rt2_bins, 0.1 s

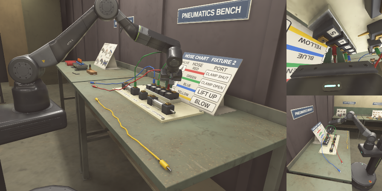R 709 -246 91, 42 49 -77, -76 65 0, 15. Base. Camera -108 -986 356, 62 73 -29, 77 -64 3

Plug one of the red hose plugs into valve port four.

0 128 128 128 128 128 128 191 128 128 128
